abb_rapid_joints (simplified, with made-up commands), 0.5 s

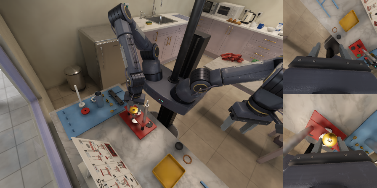R joints -17 48 23 108 -47 49 32, 379 16 164, 1 0 -100, 65 -76 0, 50. L joints -56 -39 -53 107 -50 98 43, 253 441 365, 0 0 -100, 65 -76 0, 63. Torso joints 590. Base. Camera 713 362 762, -53 -48 -70, -73 67 9
T_ROB_R: MoveAbsJ [-16.5,48.3,22.7,107.6,-46.6,49.2,31.6], v10, fine, tool0;
T_ROB_R: g_MoveTo 49.9;
T_ROB_L: MoveAbsJ [-56.3,-38.5,-53.4,107.4,-50.5,98.5,43.4], v10, fine, tool0;
T_ROB_L: g_MoveTo 63.1;
Set_torso [590.0];
Set_base [0.0,0.0,0.0];

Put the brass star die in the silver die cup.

T_ROB_R: MoveAbsJ [-18.2,50.4,21.6,111.1,-50.3,45.1,37.5], v80, fine, tool0;
T_ROB_R: g_MoveTo 46.3;
T_ROB_L: MoveAbsJ [-56.3,-38.5,-53.3,107.3,-50.4,98.6,43.5], v10, fine, tool0;
Set_base [0.1,0.0,0.0];
